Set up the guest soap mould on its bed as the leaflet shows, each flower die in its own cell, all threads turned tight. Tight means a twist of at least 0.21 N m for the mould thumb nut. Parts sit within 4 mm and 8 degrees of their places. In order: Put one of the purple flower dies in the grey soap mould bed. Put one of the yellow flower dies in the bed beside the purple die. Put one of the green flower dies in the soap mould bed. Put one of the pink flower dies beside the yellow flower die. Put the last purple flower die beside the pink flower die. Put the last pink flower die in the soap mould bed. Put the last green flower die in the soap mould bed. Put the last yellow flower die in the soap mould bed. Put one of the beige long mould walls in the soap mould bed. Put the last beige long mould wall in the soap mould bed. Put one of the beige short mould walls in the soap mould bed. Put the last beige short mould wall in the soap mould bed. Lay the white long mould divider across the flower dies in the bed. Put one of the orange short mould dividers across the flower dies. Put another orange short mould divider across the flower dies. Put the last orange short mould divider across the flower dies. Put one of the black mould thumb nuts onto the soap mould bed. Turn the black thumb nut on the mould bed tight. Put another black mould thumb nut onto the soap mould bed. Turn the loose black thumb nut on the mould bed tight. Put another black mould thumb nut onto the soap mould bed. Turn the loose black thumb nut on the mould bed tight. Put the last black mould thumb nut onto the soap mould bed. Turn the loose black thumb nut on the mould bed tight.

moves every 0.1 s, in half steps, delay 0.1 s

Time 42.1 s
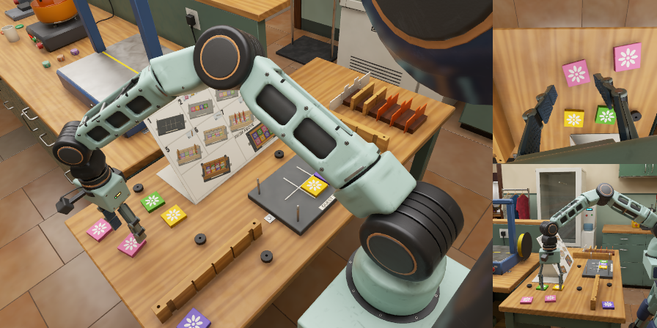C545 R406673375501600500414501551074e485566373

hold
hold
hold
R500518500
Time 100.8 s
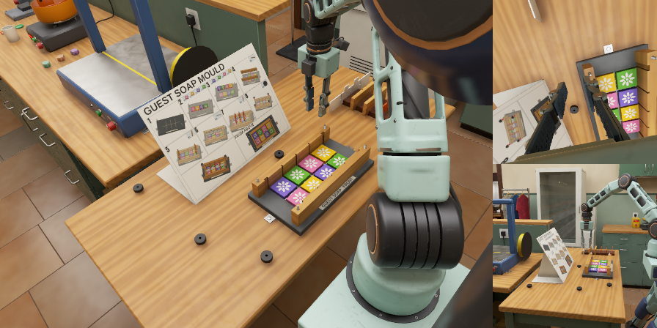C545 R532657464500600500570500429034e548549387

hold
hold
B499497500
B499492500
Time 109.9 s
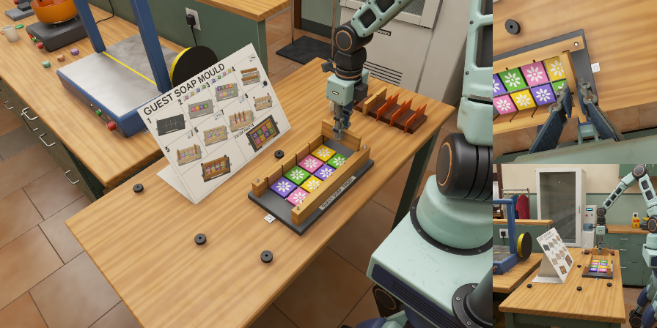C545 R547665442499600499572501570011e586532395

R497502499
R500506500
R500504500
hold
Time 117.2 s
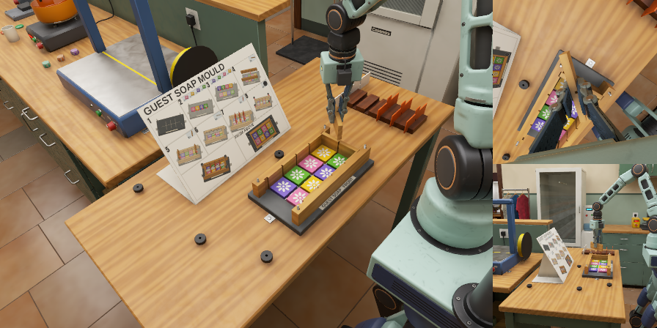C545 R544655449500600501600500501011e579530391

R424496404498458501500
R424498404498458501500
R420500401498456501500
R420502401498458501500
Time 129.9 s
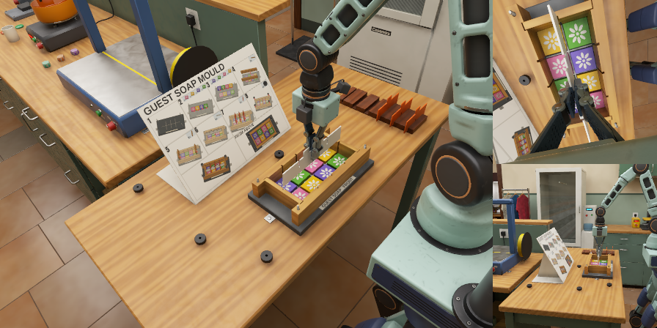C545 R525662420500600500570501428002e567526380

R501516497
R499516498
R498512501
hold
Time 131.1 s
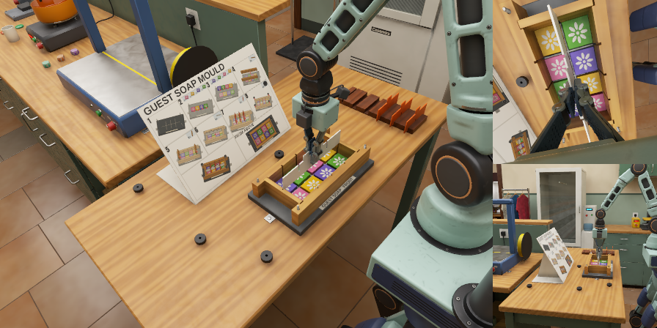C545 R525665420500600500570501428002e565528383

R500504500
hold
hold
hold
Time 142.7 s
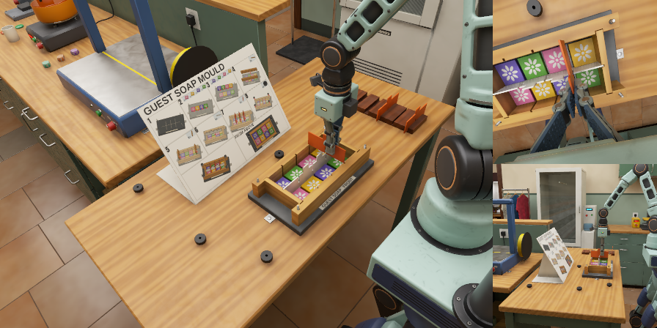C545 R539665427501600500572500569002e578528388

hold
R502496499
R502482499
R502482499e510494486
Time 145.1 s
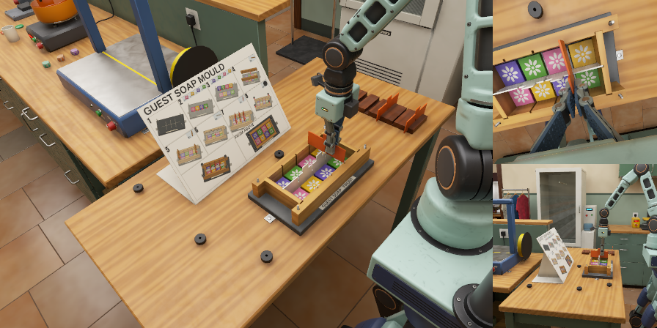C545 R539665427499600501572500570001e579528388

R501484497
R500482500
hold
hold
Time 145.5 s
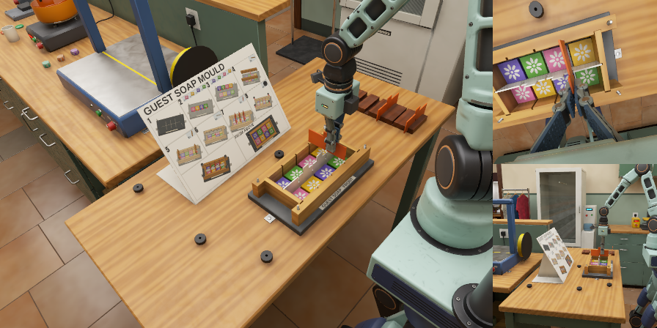C545 R539663427500600501572500570002e579527386

hold
R499506498
R499514498
R500516500
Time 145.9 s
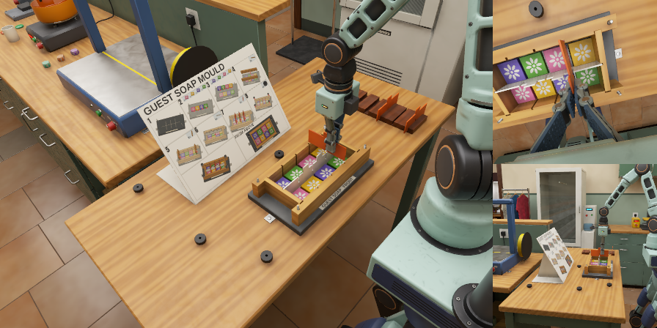C545 R539663427500600500572500570002e579527386

R500510500
R500504500
R501502502
hold
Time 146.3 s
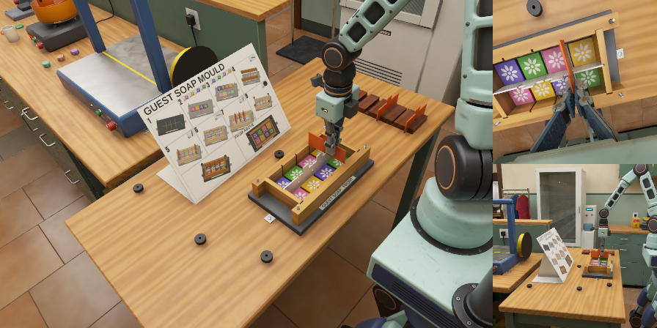C545 R539666427500600500572500570002e578528388

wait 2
R499502498
R499504498
R500504500
R500504500
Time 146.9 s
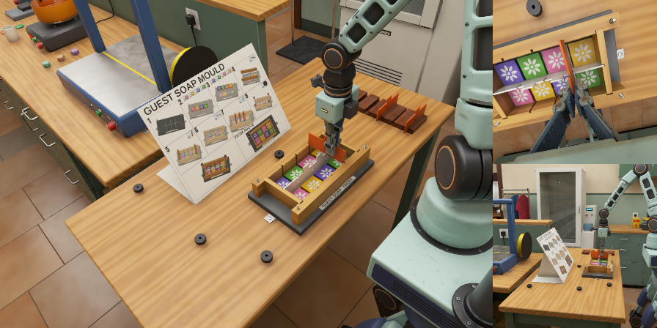C545 R539666427500600501572500570002e578529388

hold
hold
hold
R500502500
R500506500
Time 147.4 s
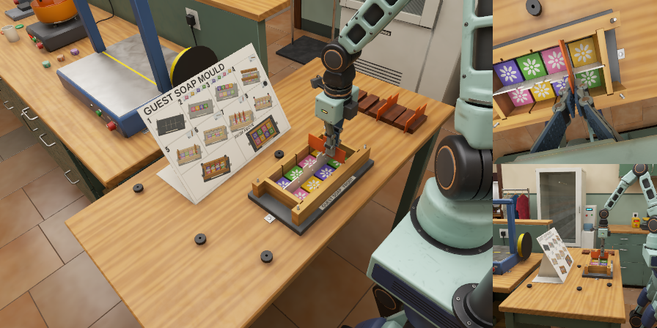C545 R539667427500600500572500570002e578529389

R500510500
R500512500
R500512500
R498512501
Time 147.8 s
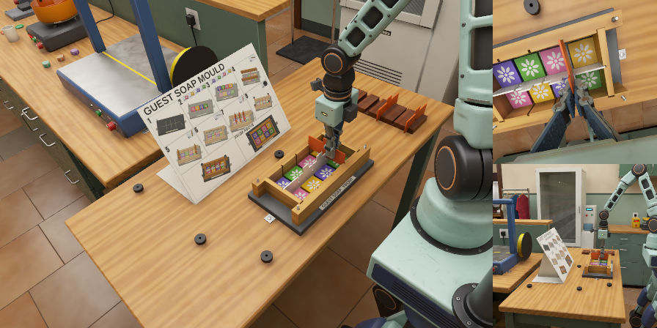C545 R539669427500600500572500570002e578530390

R498510501
R500510500
R500512500
R500512500
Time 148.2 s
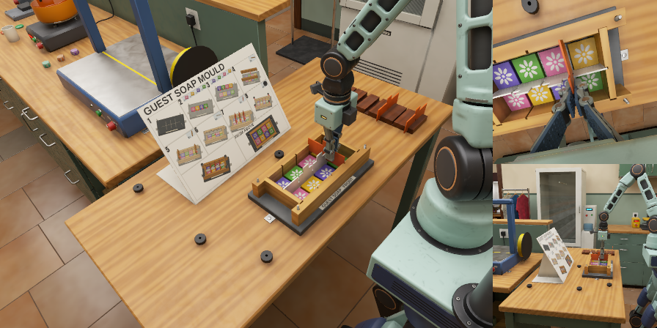C545 R539671427500600500572500570002e577531392

R499510498
R502510499
R502510499
R501510502
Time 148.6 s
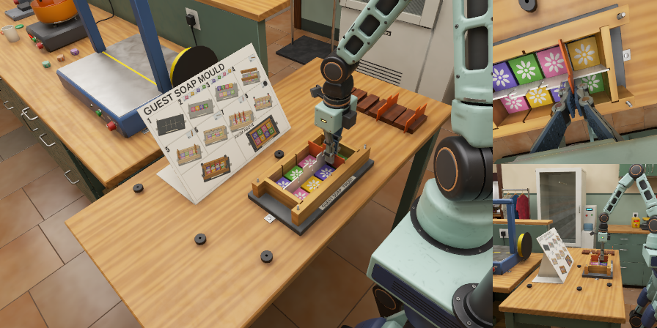C545 R539674427500600500572500570002e576532394

R501510502
R500512500
R499512498
R500510500
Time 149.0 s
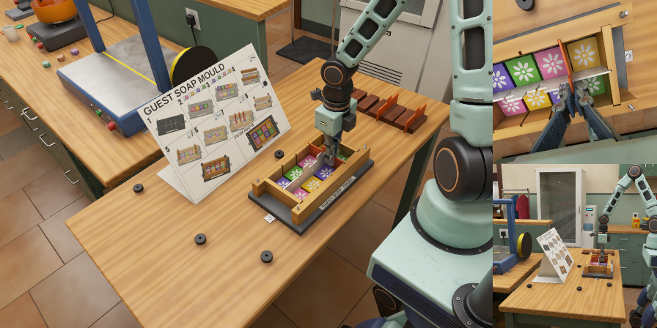C545 R539676427500600500572500570002e575533396

hold
R500500500
hold
hold
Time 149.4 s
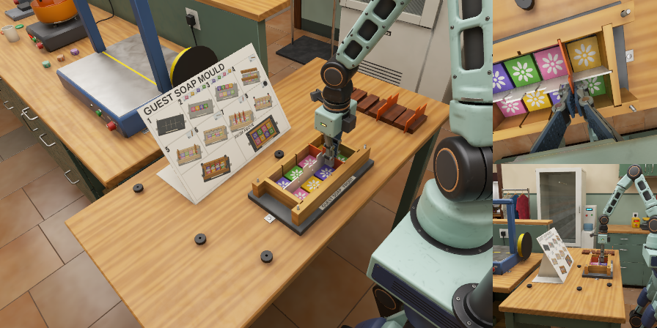C545 R539677427500600500572500570002e575533397

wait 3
R501500502500500500510
hold
R500500500
hold
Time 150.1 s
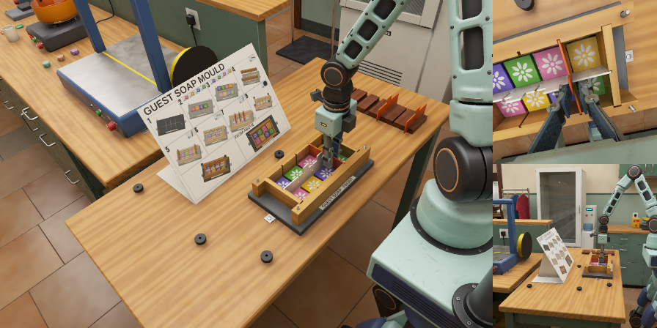C545 R539677427500600500572500570016e575533397

R500488500
R500468500
R505442502500508500500
R511416507500522500500
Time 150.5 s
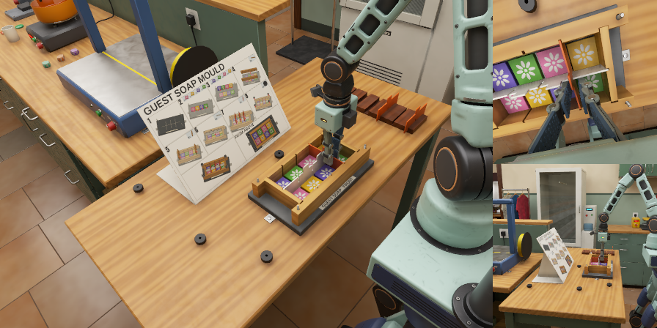C545 R539672427500600501572500569016e576532394

R531412523500540500512
R561430542500554500500
R589458560498560501500
R600488567498562501500
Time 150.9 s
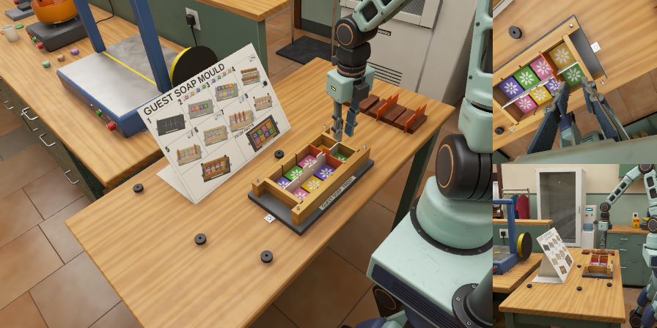C545 R549655433500600501591500542028e580525379

R606506571499564498500
R605512569499564498500
R605514569500564500500e534520543
R605514569500562500500e536522542
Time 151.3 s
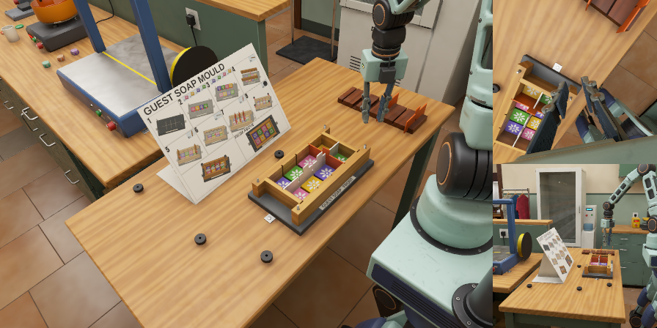C545 R572656448499600500600501495028e586527384

R605514569501562497500e532524544
R602512568501562497500
R599514563501558497500
R590518557501554497500
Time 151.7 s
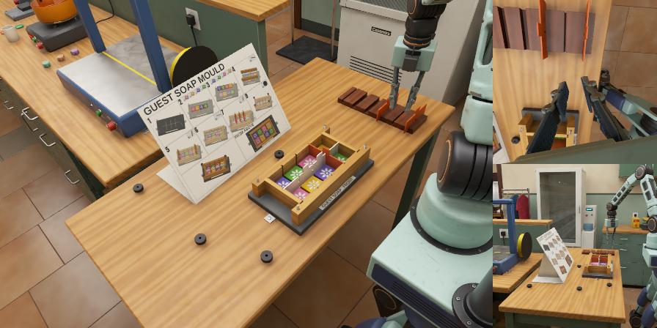C545 R595658462499600500586501449028e594533394

R567520546502542499500
R542524528502522499500
R522520514502510499500
R506510504
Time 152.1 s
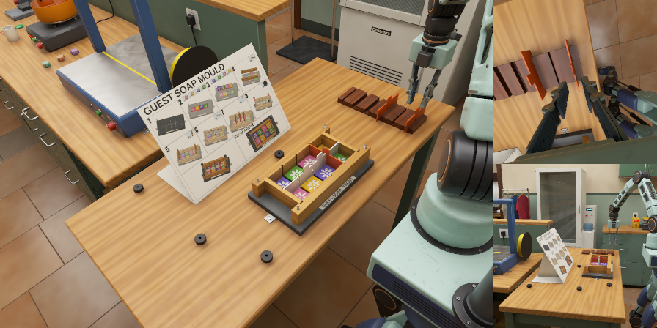C545 R609663471499600500570501429028e599539402

R498502501
hold
hold
hold
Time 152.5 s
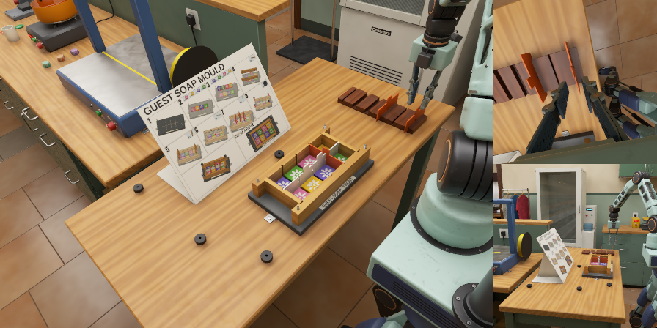C545 R609664471499600500570501428028e599540403

R500520500
R500542500
R498556501
R498558501
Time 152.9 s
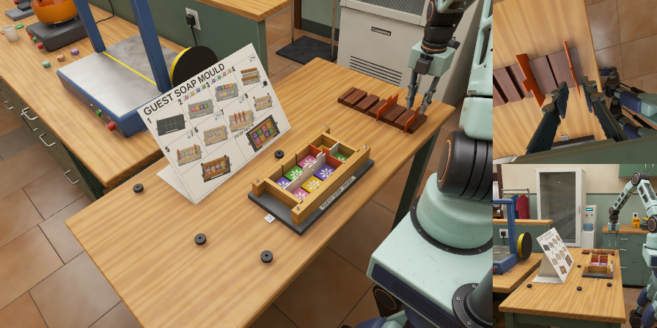C545 R609670471499600500570501428028e600542405

R500550500
R502538499
R499524498
R500512500500500500472
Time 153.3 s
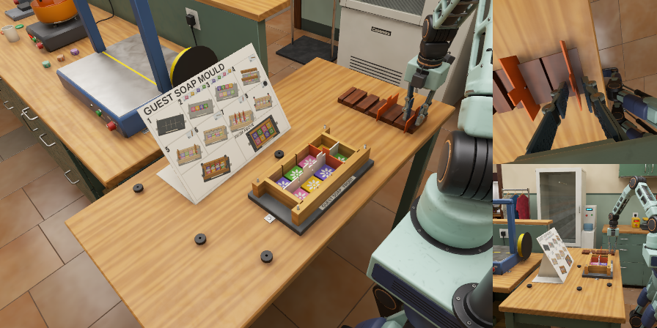C545 R609680471499600500570501428028e601547411

R500504500
R500502500
hold
hold
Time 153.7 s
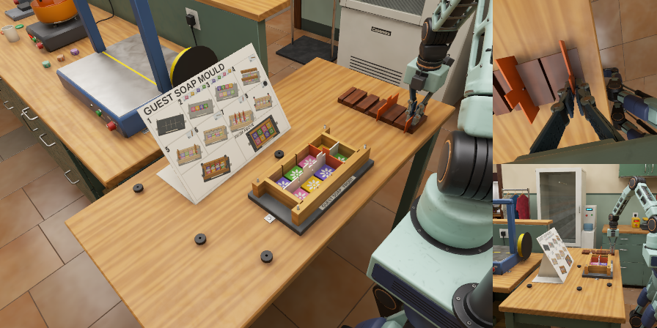C545 R609681471499600500570501428005e601548412

hold
hold
hold
R497478499e502488487
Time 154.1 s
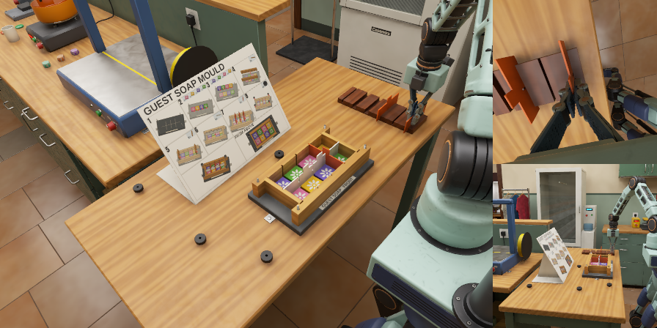C545 R609681471499600500570501428002e601548412

R494452496500496500500e499474473
R481426488500482500500e490458455
R463410475500466500500e485448440
R442410457500454500500
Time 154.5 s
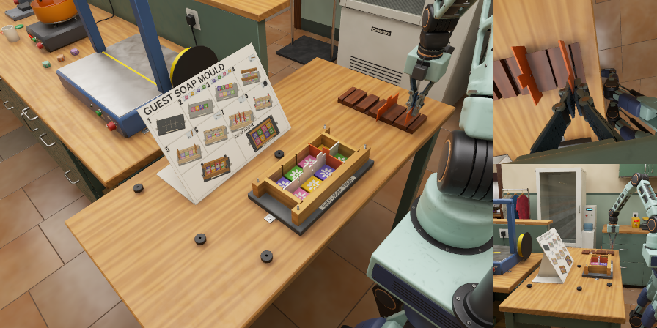C545 R606669469499600501576501435002e600542406

R423422444500448500500
R410442438497446499500
R402456433497444499500
R399468430498444501500
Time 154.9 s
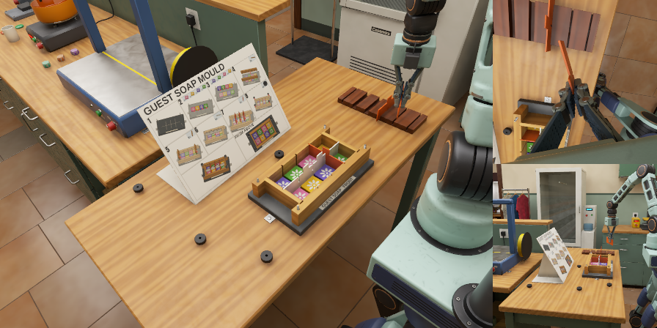C545 R591654459500600501594500465002e593530390

R398476428498446501500
R396484427498446501500
R396492427498446501500
R393498425498444501500
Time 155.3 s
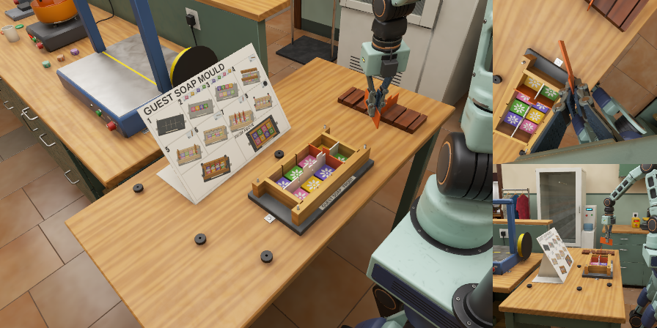C545 R568649444501600501600499506002e584524377

R393502425497444503500
R396510427497446503500
R398522428498446501500e486502509
R410540438498452501500
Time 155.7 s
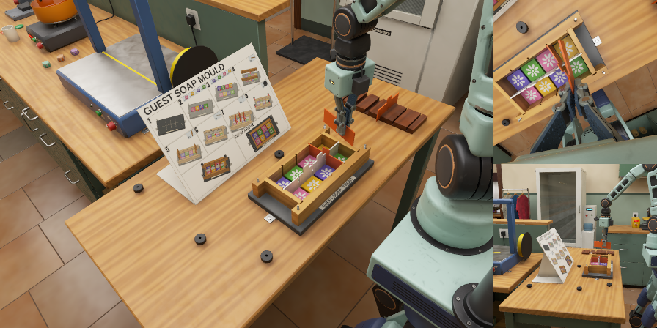C545 R542650426501600501586499551002e578522371

R430552453499462503500
R456554471499478504500
R480544486
R494524496
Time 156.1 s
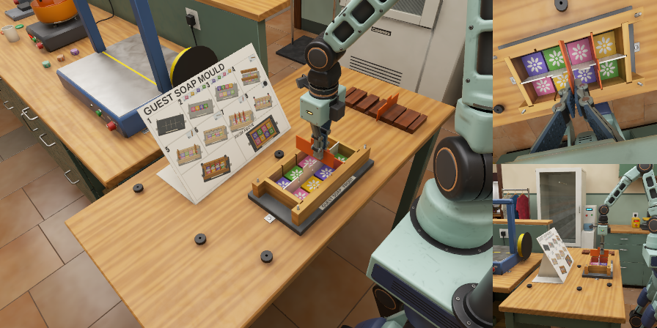C545 R529661417501600501571499570002e575525380

hold
hold
R501510502499500498500
R501520504
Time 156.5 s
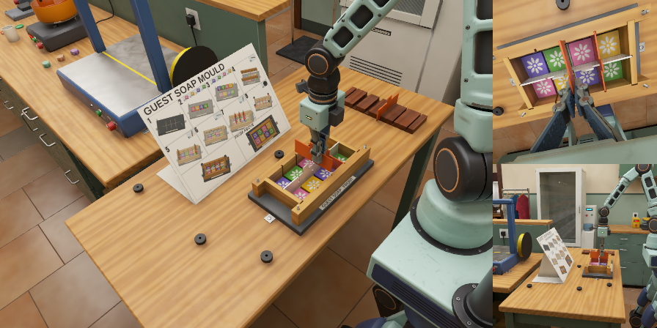C545 R529662417500600501572500570002e574526382

R499518503
R500510500500500500500
hold
R499508498
